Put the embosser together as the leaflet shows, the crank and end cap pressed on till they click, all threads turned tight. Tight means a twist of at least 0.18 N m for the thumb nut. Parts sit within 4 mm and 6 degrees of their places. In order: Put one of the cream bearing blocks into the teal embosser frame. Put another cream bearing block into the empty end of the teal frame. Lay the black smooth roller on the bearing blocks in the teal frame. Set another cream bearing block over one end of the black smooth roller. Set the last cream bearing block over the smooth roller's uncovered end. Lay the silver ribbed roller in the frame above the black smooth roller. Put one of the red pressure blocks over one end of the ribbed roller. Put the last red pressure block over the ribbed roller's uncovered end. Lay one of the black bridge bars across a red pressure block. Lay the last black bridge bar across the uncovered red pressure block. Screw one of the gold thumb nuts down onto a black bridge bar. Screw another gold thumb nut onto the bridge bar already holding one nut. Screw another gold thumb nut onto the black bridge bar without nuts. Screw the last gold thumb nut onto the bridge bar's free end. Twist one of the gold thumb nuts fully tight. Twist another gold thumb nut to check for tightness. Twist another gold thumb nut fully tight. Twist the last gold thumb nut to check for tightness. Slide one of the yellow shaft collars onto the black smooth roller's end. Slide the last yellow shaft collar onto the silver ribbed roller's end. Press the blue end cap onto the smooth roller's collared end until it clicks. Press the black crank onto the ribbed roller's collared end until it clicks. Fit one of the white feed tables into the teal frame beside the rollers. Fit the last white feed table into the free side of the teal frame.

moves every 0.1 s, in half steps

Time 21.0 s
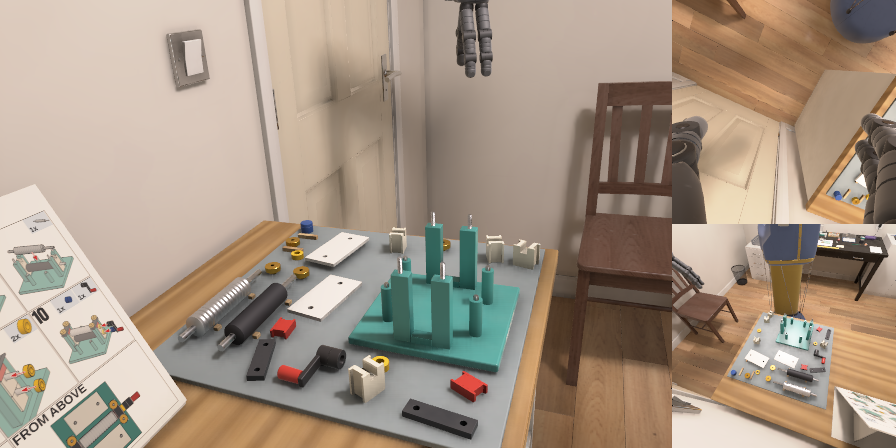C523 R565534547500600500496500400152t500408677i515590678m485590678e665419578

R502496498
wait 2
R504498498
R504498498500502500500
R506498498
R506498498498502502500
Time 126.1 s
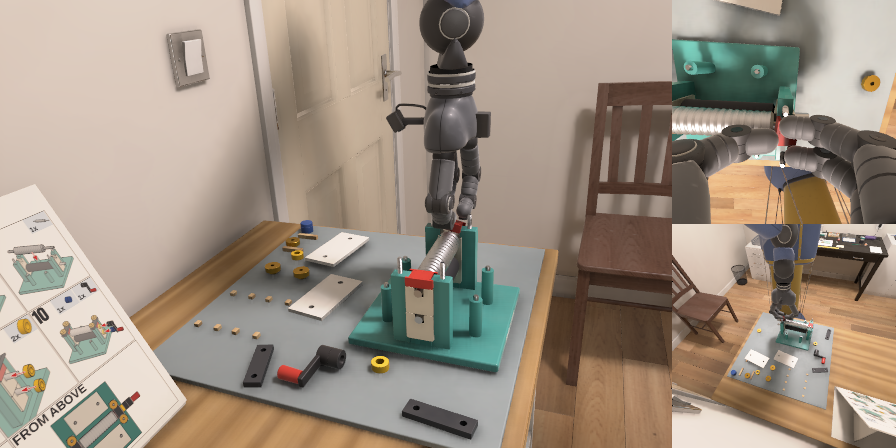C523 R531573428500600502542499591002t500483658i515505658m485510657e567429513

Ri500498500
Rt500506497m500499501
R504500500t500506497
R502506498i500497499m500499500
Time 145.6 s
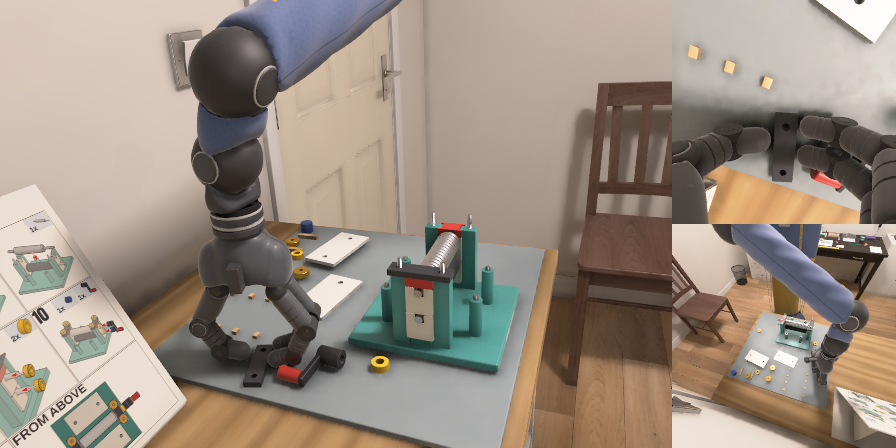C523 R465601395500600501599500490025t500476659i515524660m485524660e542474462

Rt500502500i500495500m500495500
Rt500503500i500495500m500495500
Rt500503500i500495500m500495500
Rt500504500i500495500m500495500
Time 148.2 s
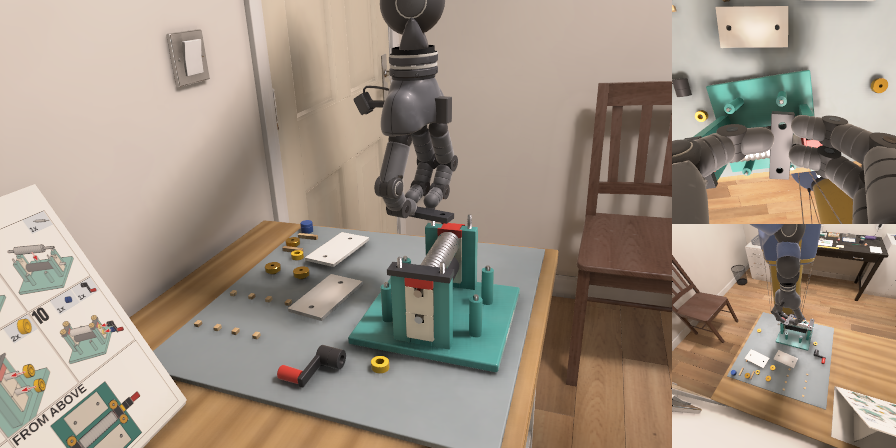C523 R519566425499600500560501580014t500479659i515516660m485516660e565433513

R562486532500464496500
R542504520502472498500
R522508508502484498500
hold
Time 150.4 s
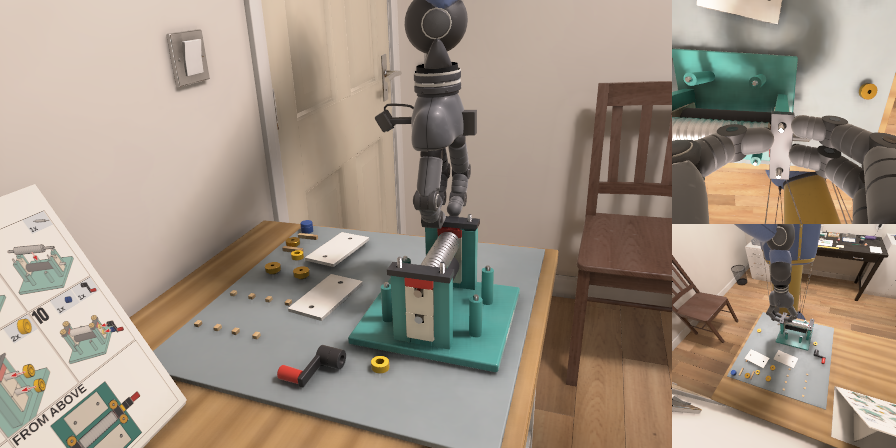C523 R528573431501600500542499591014t500479659i515516660m485516660e567435518

hold
R504500498
hold
Rt500506497i500495498m500496498
Rt500502499i500498499m500499499
R502498498t500499500i500501500m500501500
R502498498500498500500t500498500i500502500m500502500
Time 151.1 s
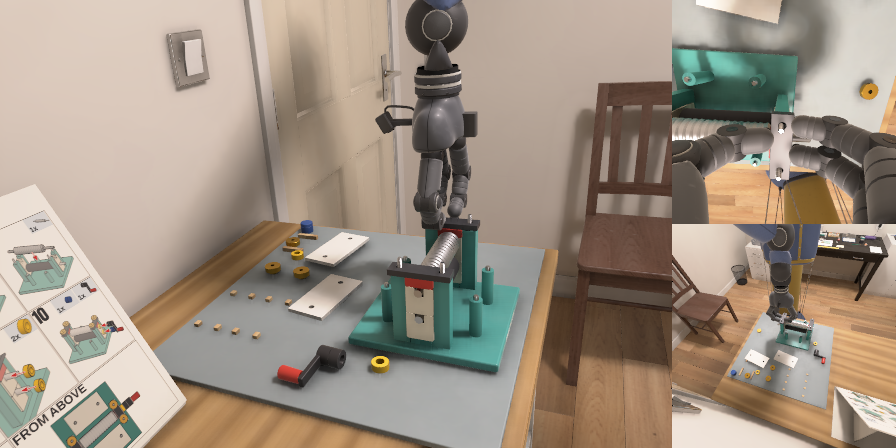C523 R528573431501600500542500591014t500479659i515516660m485516660e567435518

Rt500496500i500504500m500504500
Rt500495500i500505500m500505500
Rt500493500i500510500m500509500
Rt500496500i500508500m500508500
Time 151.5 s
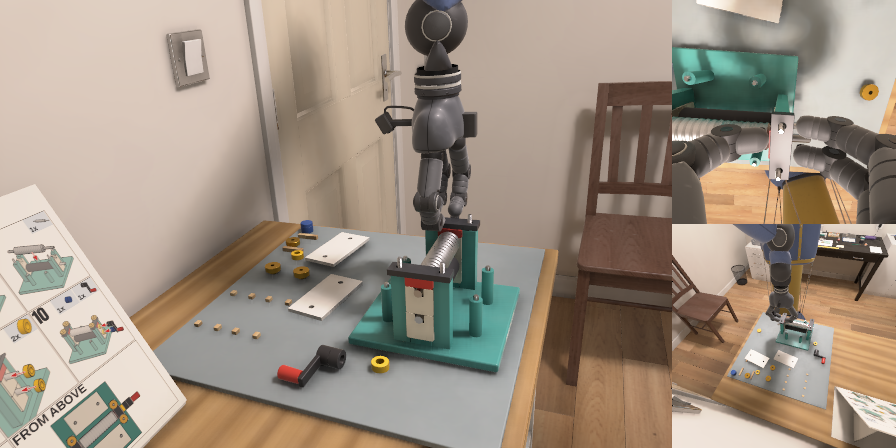C523 R528573431501600500541500591023t500474659i515520660m485520660e567435518

hold
hold
hold
R502474498
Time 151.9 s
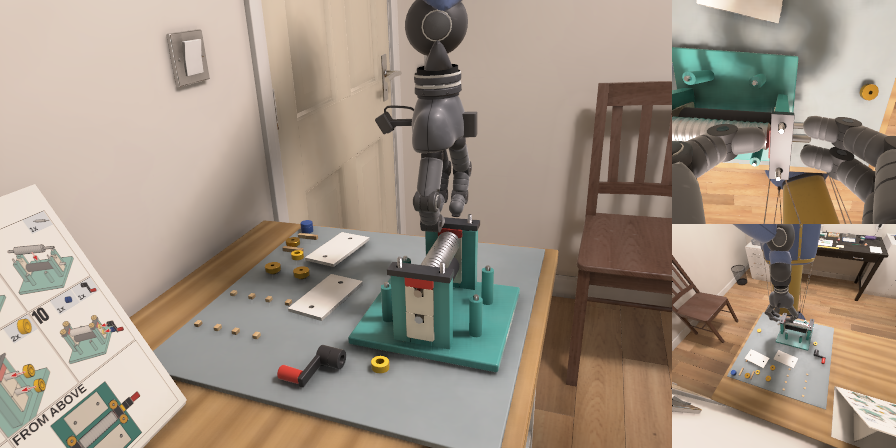C523 R528573431501600500541500591033t500471659i515527660m485527660e567435518

R502454498
R502464498
R502486498
Re500498498
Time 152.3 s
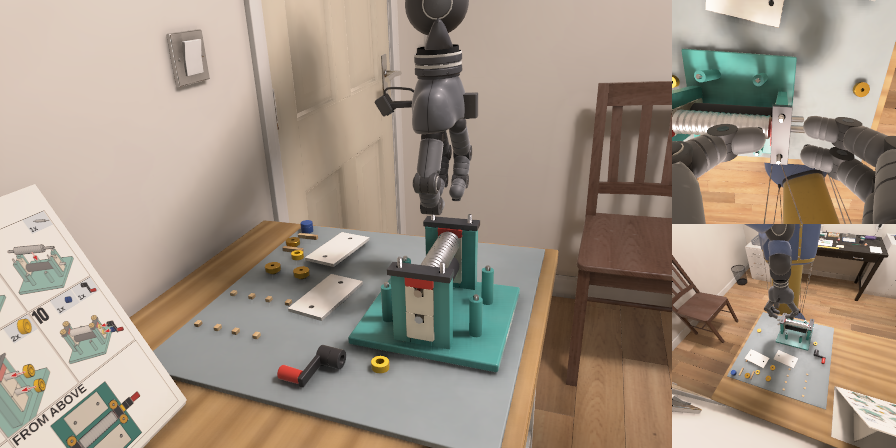C523 R529567431501600500541500591033t500471659i515527660m485527660e569432519

hold
hold
hold
hold
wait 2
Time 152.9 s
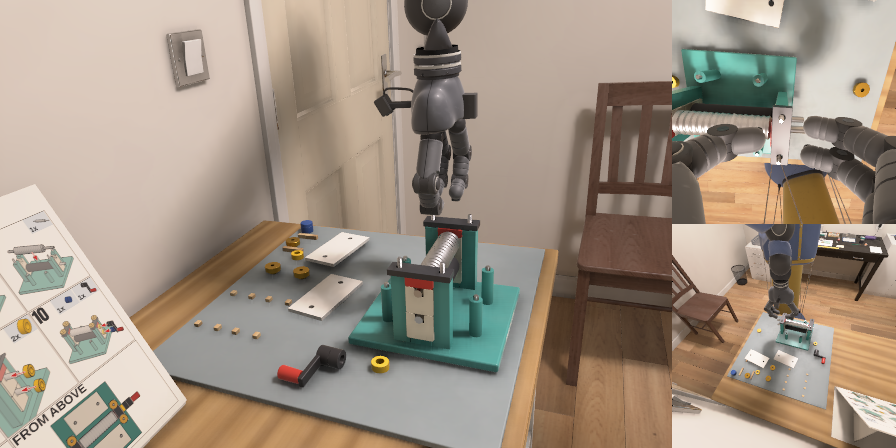C523 R528567431501600500541500591033t500471659i515527660m485527660e569431518

R504496498
hold
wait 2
Rt500498502i500502502m500502502
Rt500489511i500516512m500516512
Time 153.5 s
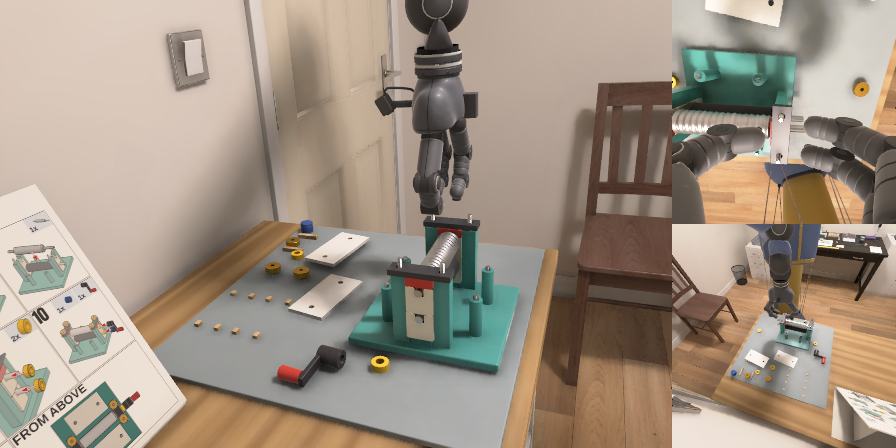C523 R529567431501600500541500591034t500471659i515527661m485528661e569431519

Rt500462520i500539520m500539520
Rt500449516i500548516m500548516
Rt500454505i500541505m500541505
Rt500474498m500522499
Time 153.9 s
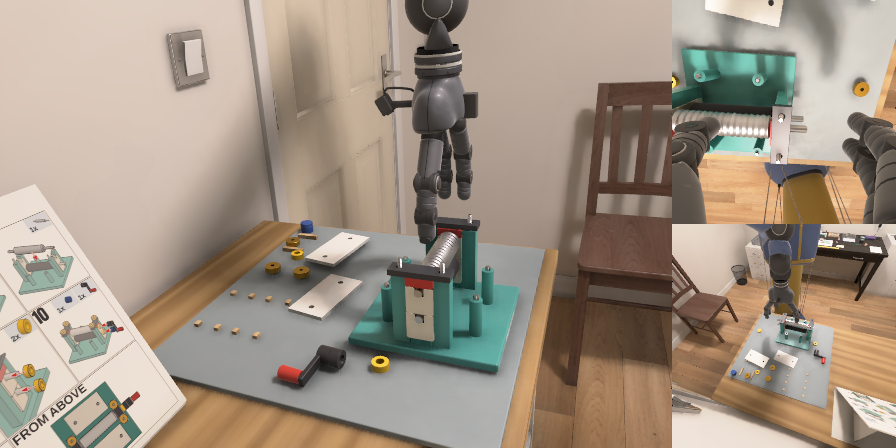C523 R529567431501600500541500591142t500416679i515581680m485581680e569431518

Rt500488497i500514497m500514497
hold
hold
R504476510500496500500t500508500i500491500m500491500
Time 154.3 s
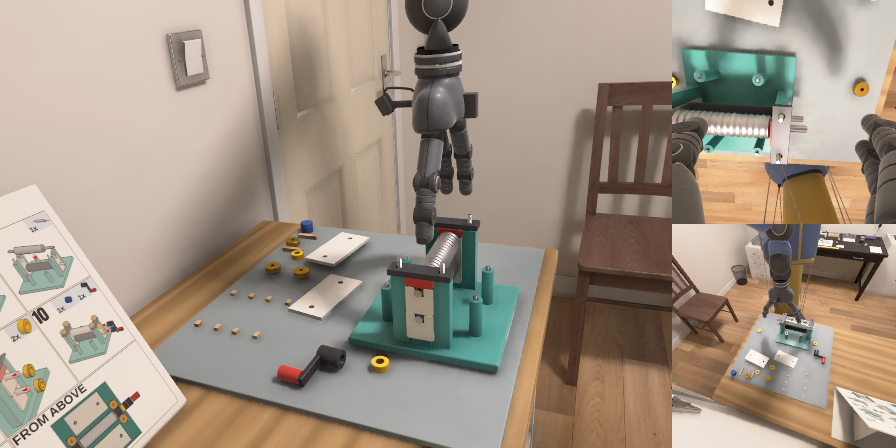C523 R529567431501600500541499591152t500409677i515590678m485590678e569431518

R506456524500488500500t500512500i500488500m500487500
R512462544500482500500t500512500i500489500m500488500
R514484562500478500500t500509500i500489500m500489500
R514498570500476500500t500507500i500489500m500489500
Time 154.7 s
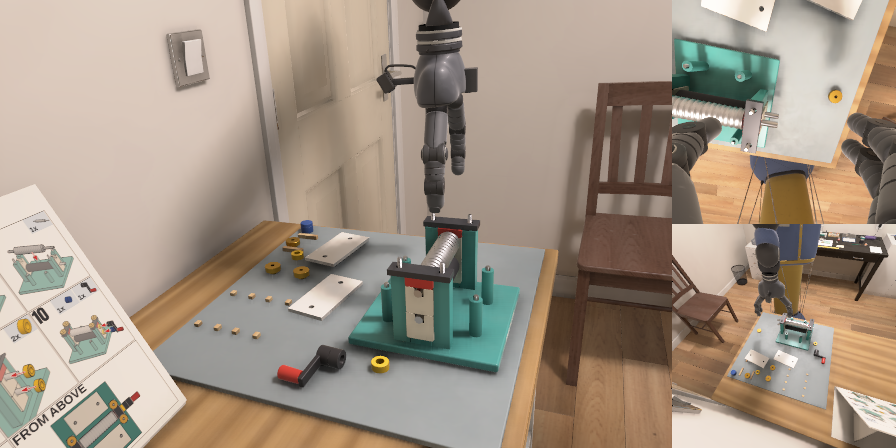C523 R531561442501600500527500596127t500424677i515573678m485573678e576427527

R514502570500476500500t500505500i500489500m500489500e534532574
R514504568500476502500t500506500i500489500m500489500e534536570
R516510566502474502500t500507500i500489500m500489500e534524558
R514520560502474500500t500508500i500489500m500488500e528520546
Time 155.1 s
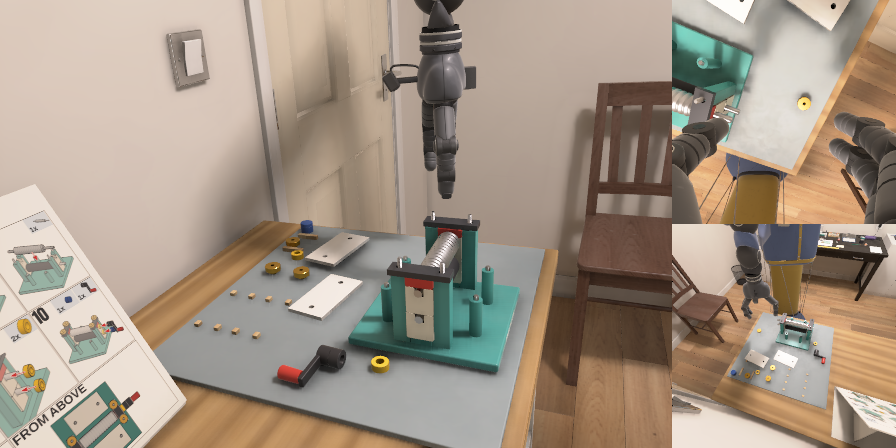C523 R534563456500600500511500599108t500431677i515561678m485561678e584432541

R512532552500476500500t500508500i500489500m500488500e522530542
R510550536500480500500t500509500i500488500m500488500e508558540
R506562520502484502500t500509500i500488500m500488500e492572528
R502570508502490502500t500509500i500488500m500488500e482562508
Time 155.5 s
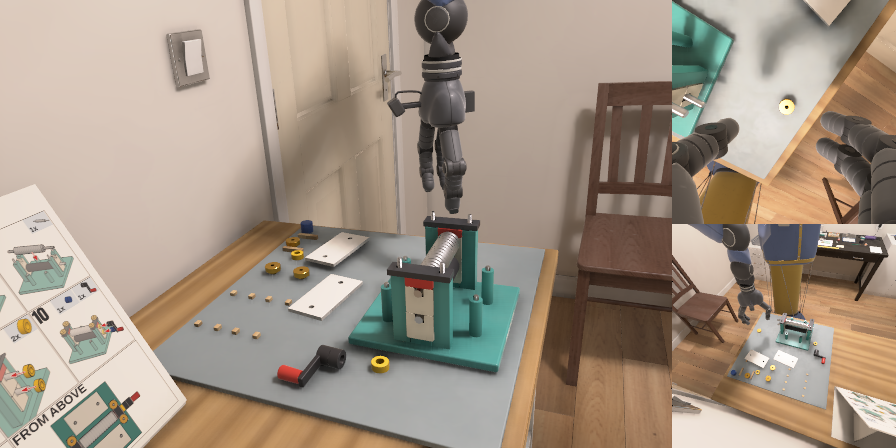C523 R535575465500600500494500600080t500443677i515546678m485544678e586442549

R502568500t500509500i500488500m500488500e480548498
R504568496500500500500t500509500i500488500m500488500e480546496
R504560496t500511500i500487500m500488500e486556506
R504536498t500512500i500494500m500494500e494544510
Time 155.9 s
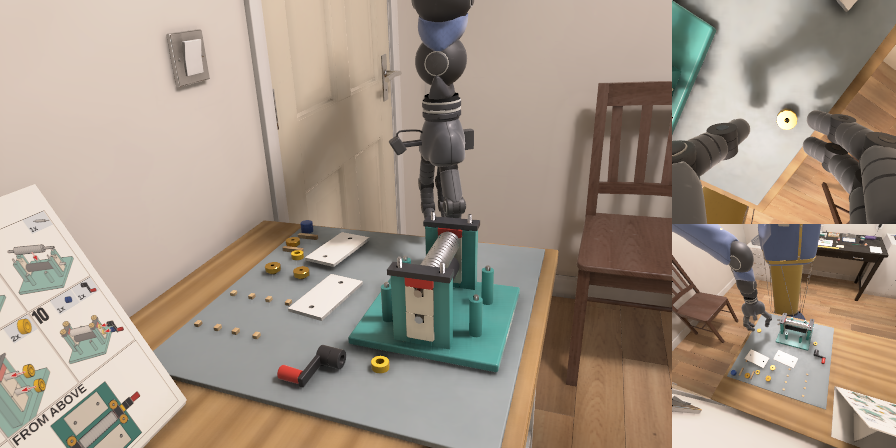C523 R535590465501600500493500600053t500455677i515531678m485530678e582452548

Rt500512500i500494500m500495500e500520506
Rt500513500
Rt500502499i500498499
R500496498t500504498i500495499m500496499
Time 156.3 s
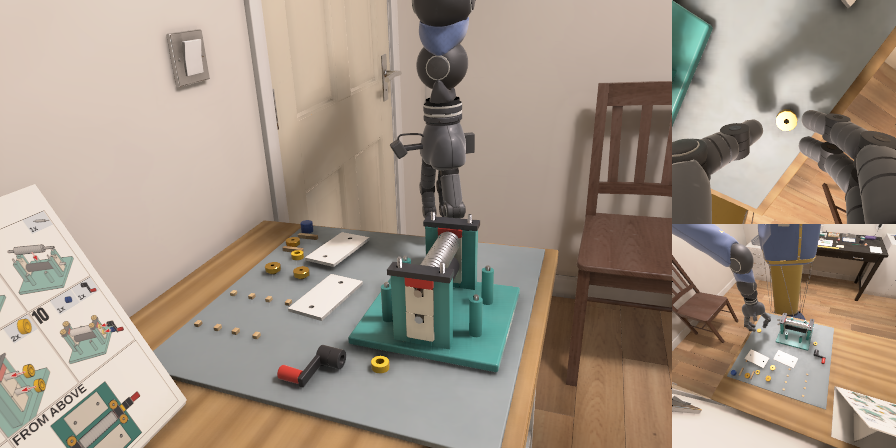C523 R536590465500600500493500600038t500466677i515527678m485527678e582454549

Rt500505500i500499500m500499500
Rt500504500i500499500m500498500
Rt500506499i500497499m500496499
Rt500502500i500501500m500501500
hold
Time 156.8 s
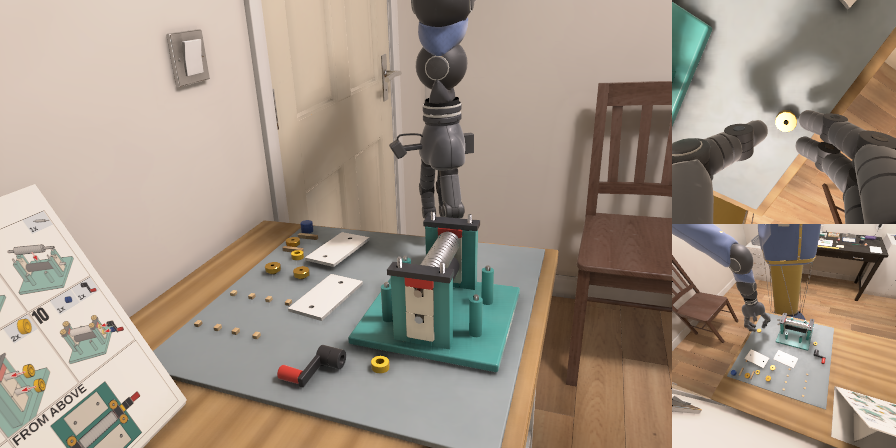C523 R535590465500600500494500600030t500472676i515525677m485524678e582454549

hold
R502522498t500504500i500496500m500496500
R500544498502500502500t500505500
R500534498i500496500m500495500
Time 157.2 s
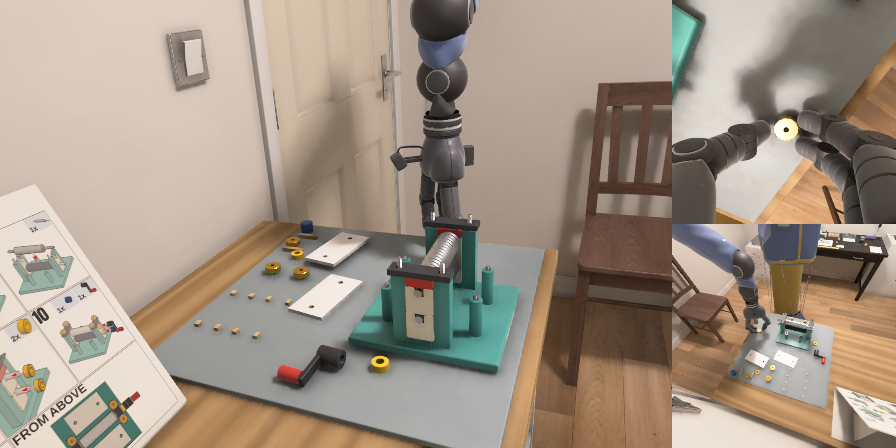C523 R535596465500600501493499600024t500475676i515522678m485522678e580458548

Rt500504500i500496500m500495500
Rt500504500i500496500m500496500
Rt500504500i500496500m500495500
Rt500499500i500496500m500499500
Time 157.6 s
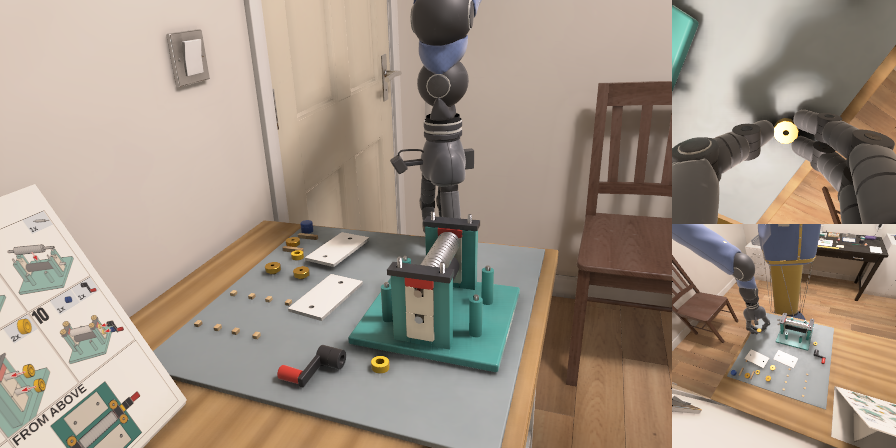C523 R535596465499600501493499600018t500478677i515519678m485519678e580458548

Rt500502499i500499500m500498499
Rt500507498i500497499m500496498
Rt500512496i500495498m500493497
Rt500512496i500493497m500491497
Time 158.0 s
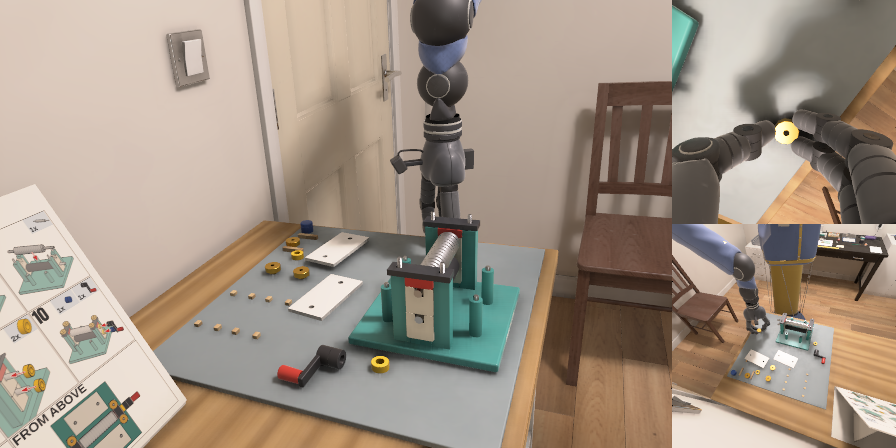C523 R535596465500600501493499600016t500480676i515518678m485519678e580458548

Rt500511496i500492497m500490497
hold
hold
R502458498
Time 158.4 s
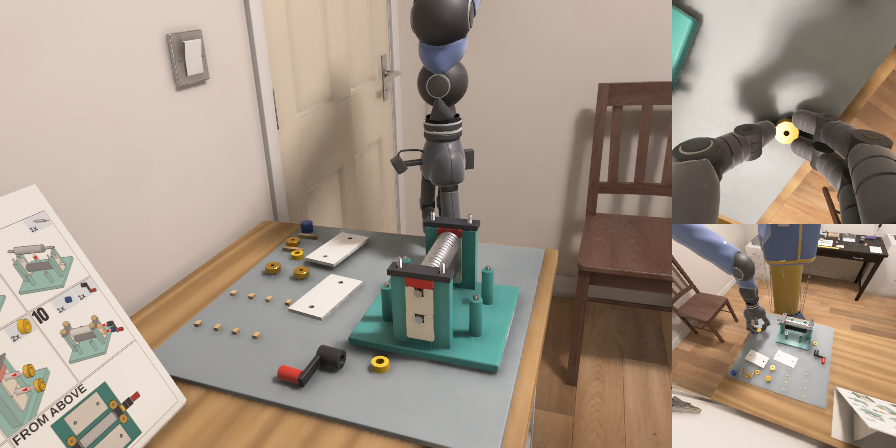C523 R535596465499600501493499600015t500480676i515518677m485518678e580458548

R502416498500498500500
R500392496500496500500e528442512
R498392488500492500500e522438500
R490402464500486500500e502444478
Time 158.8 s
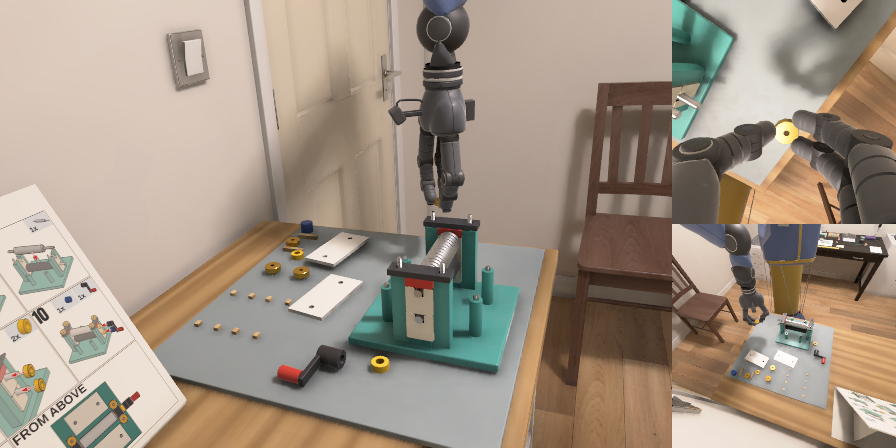C523 R535574463499600500489500599015t500480676i515518677m485518678e585447550

R480420436500478498500e478454454
R470444414502470498500e456464430
R466464402502462498500e446474418
R466476396500464500500e446480414
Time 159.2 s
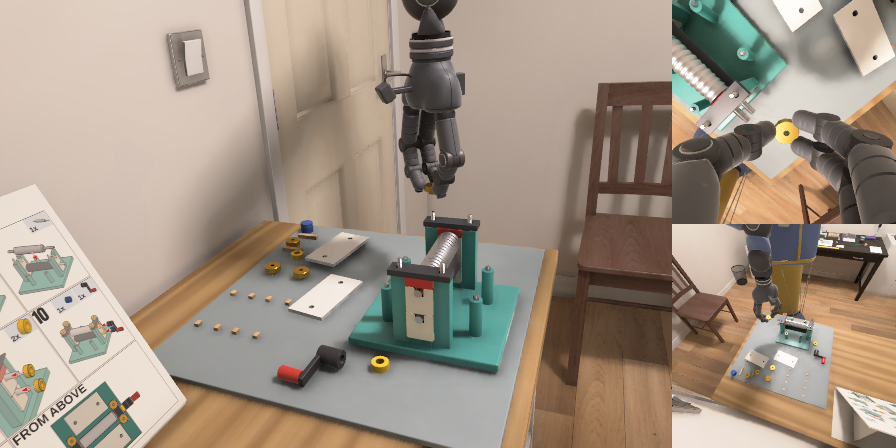C523 R528563445500600501466500594015t500480676i515518677m485518678e577438535

R468480396500470500500e448484414
R468480396500472500500e452486414
R468480396498472500500e456490412
R468482396498474500500
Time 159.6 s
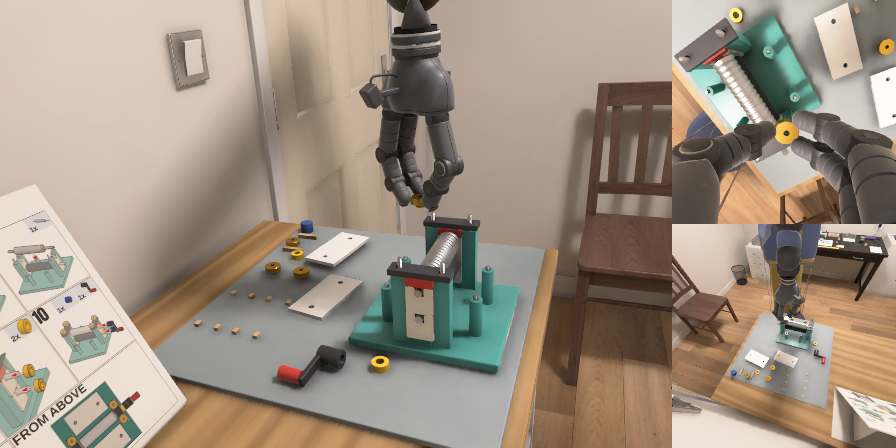C523 R520560423501600500447500584015t500480676i515518677m485518678e566433515

R466482396500472502500
R466484394500468502500
R468492400498466502500
R476516424498472500500
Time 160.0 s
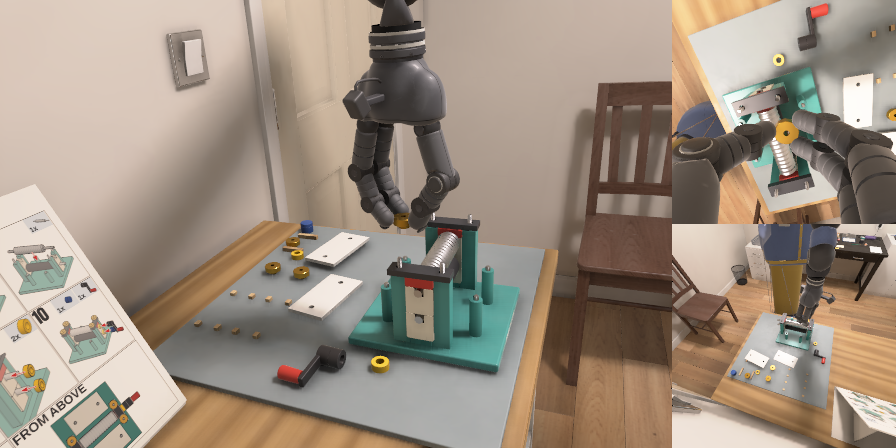C523 R513558403500600500430500572015t500480676i515518677m485518678e558432494

R486536450500480502500
R494528476e486518472
R500510494e496506494
R504498500498500500500
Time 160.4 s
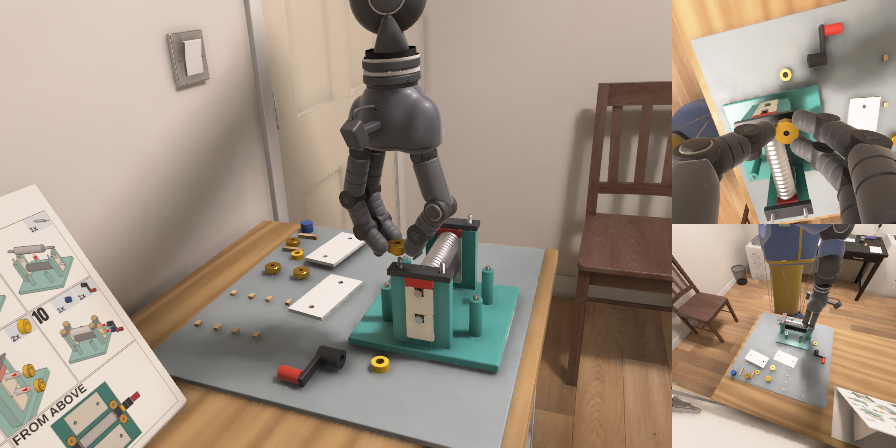C523 R510563397500600500424500565015t500480676i515518677m485518678e555434487

R504496498
hold
hold
R502498498
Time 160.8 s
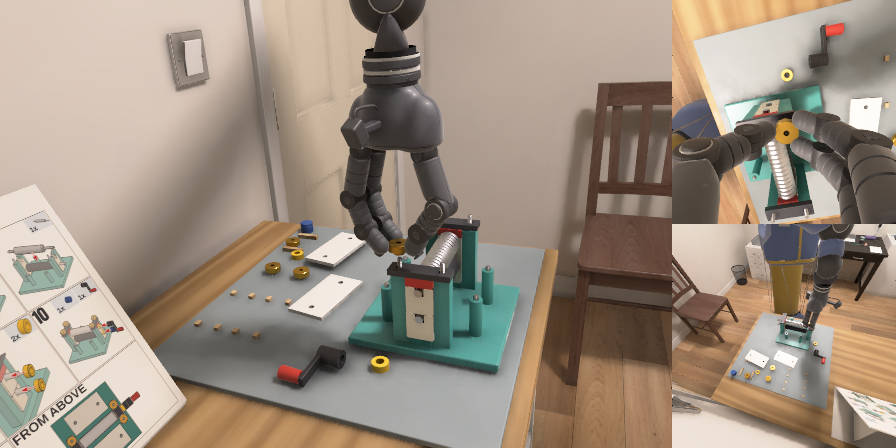C523 R510563396500600500424500565015t500480676i515518677m485518678e555435487

R502502498
R504510498
R504514498
R502514498
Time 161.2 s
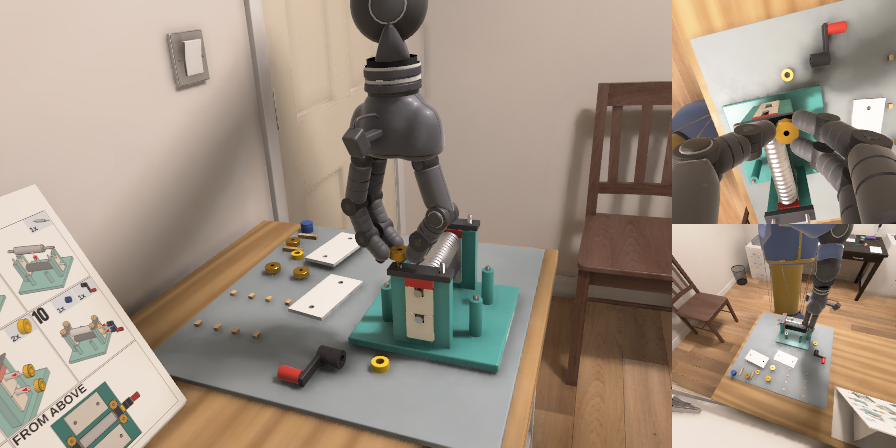C523 R511565396500600500424500565015t500480676i515518677m485518678e554436487

R502510498
hold
hold
R502500498502540500500
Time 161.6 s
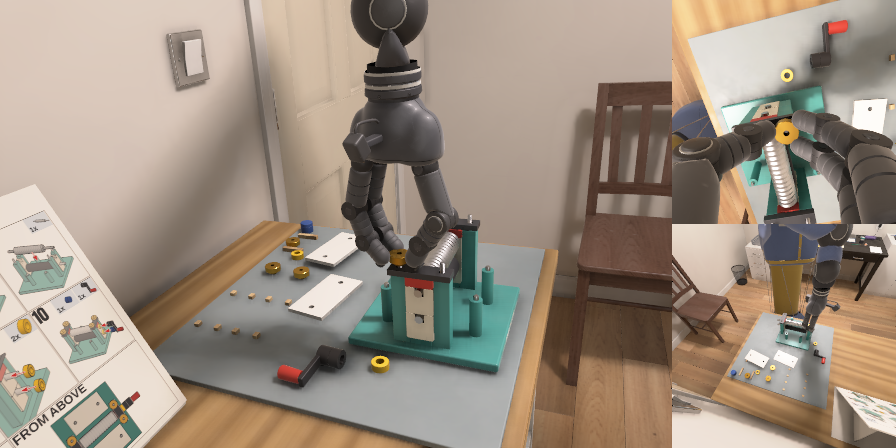C523 R511567396500600500426500568015t500480676i515517677m485518678e554437487

R500500498502582500500
R500500498500598500500
R500500498500600500500e492534512
R500500500500602500500
